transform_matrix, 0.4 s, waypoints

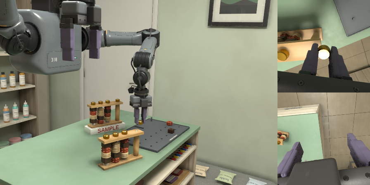R 510 -428 515, 0 0 -100, 0 -100 0, 94. L 422 132 176, 0 1 -100, 67 74 0, 25. Base. Camera 926 -976 563, -41 89 -20, 90 43 4
right matrix: 1.000 -0.001 -0.001 0.510 -0.001 -1.000 -0.001 -0.428 -0.001 0.001 -1.000 0.515; gripper: 0.094
left matrix: -0.744 0.668 -0.002 0.422 0.668 0.744 0.006 0.132 0.006 0.003 -1.000 0.176; gripper: 0.025
base: 0.000 0.000 0.000

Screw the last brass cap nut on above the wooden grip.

right matrix: 1.000 -0.001 0.000 0.511 -0.001 -1.000 0.000 -0.428 0.000 0.000 -1.000 0.515
left matrix: -0.776 0.631 0.002 0.430 0.631 0.776 -0.001 0.093 -0.003 0.001 -1.000 0.175; gripper: 0.000
